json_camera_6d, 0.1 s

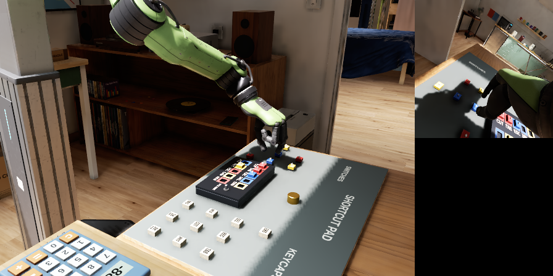R 167 26 972, 7 93 36, 83 14 -53, 13, tips 15 27 125, 15 66 126, 6 44 74, -10 40 66. Base. Camera 445, 0 -93 -37
{"arm": {"position": [0.167, 0.026, 0.972], "rotation": [0.547, -0.339, 0.765, 0.834, 0.142, -0.534], "gripper": 0.013, "thumb": [0.015, 0.027, 0.125], "index": [0.015, 0.066, 0.126], "middle": [0.006, 0.044, 0.074], "ring": [-0.010, 0.040, 0.066]}, "base": [0.000, 0.000, 0.000]}

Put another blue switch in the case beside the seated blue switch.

{"arm": {"position": [0.168, 0.037, 0.979], "rotation": [0.548, -0.319, 0.773, 0.835, 0.157, -0.527], "gripper": 0.013, "thumb": [0.014, 0.028, 0.125], "index": [0.015, 0.066, 0.126], "middle": [0.006, 0.044, 0.075], "ring": [-0.010, 0.040, 0.065]}, "base": [0.000, 0.000, 0.000]}
